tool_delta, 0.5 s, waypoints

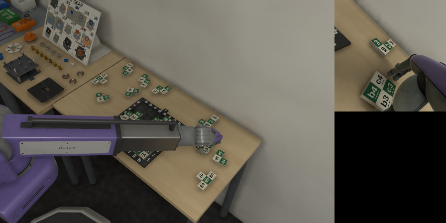R 192 1080 779, 1 100 1, 55 -2 83, 69, tips 15 5 123, 24 89 123, 6 89 123, -9 31 79, -18 32 70. Base. Camera 1907, 2 74 67, 100 -2 0

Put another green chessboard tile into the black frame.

R500501511500500500501t500499500i500500500m501500500r499500500l500500500 B500500500
